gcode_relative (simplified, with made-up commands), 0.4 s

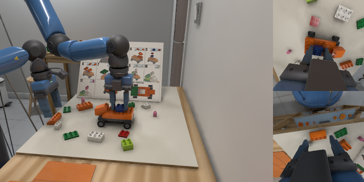R 299 -22 60, 15 2 -99, -15 99 0, 74. L 552 22 80, 1 0 -100, -100 -9 0, 38. Base. Camera 743 -614 396, -18 92 -36, 98 20 1

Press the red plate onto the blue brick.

T2 G91 G1 X15.9 Y-34.4 Z26.6 A0.4 B0.2 C-4.4 S38.2
